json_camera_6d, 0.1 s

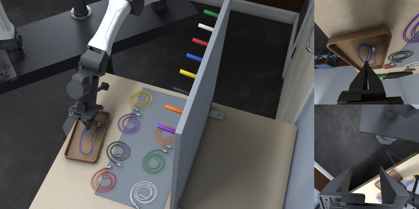R -515 -92 1323, -2 52 85, 87 -41 27, 75. L -233 76 1431, -16 93 34, 96 23 -18, 0. Camera 1262, 0 -56 -83
{"right": {"position": [-0.515, -0.092, 1.323], "rotation": [-0.486, -0.750, 0.448, 0.874, -0.406, 0.267], "gripper": 0.075}, "left": {"position": [-0.233, 0.076, 1.431], "rotation": [0.244, -0.293, 0.924, 0.956, 0.234, -0.178], "gripper": 0.000}}

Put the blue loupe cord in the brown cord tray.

{"right": {"position": [-0.515, -0.092, 1.323], "rotation": [-0.487, -0.751, 0.446, 0.873, -0.407, 0.268], "gripper": 0.075}, "left": {"position": [-0.233, 0.080, 1.432], "rotation": [0.244, -0.300, 0.922, 0.956, 0.234, -0.177], "gripper": 0.000}}
